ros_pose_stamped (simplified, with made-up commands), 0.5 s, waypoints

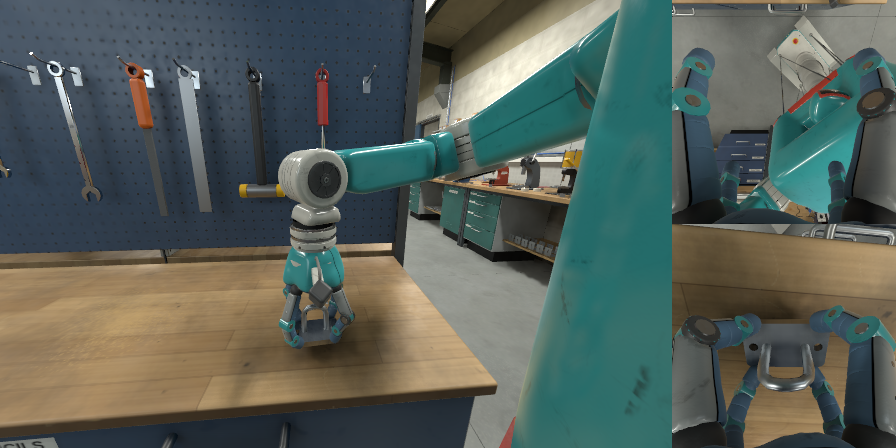R 341 -267 39, 0 0 -100, 100 8 0, 55, tips 0 -33 122, 36 0 123, 0 35 122, -35 0 122. L 289 -37 548, 0 0 -100, 0 -100 0, 126, tips 0 73 123, 73 0 123, 0 -73 123, -73 0 123. Camera 137 -72 272, 62 -74 -27, -76 -65 0
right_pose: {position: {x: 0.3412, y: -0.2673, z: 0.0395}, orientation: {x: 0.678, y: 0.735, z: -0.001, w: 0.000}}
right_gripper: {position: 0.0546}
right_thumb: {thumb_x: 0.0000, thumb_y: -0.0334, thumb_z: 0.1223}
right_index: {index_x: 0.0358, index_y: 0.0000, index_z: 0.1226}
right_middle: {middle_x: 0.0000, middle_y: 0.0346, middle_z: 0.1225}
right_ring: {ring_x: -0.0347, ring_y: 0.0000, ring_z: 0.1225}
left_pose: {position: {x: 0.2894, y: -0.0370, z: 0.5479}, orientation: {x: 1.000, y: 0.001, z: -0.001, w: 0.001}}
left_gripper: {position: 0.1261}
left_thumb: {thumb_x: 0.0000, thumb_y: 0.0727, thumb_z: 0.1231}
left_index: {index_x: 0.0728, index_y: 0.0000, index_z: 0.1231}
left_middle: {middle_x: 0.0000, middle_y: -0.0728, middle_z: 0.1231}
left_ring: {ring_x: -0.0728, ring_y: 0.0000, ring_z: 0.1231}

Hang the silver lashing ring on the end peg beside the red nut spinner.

right_pose: {position: {x: 0.3462, y: -0.3313, z: 0.1927}, orientation: {x: 0.682, y: 0.722, z: -0.001, w: 0.114}}
right_gripper: {position: 0.0396}
right_thumb: {thumb_x: 0.0000, thumb_y: -0.0194, thumb_z: 0.1181}
right_index: {index_x: 0.0119, index_y: 0.0000, index_z: 0.1146}
right_middle: {middle_x: 0.0000, middle_y: 0.0116, middle_z: 0.1145}
right_ring: {ring_x: -0.0127, ring_y: 0.0000, ring_z: 0.1145}
left_pose: {position: {x: 0.2888, y: -0.0368, z: 0.5480}, orientation: {x: 1.000, y: 0.001, z: 0.000, w: 0.001}}
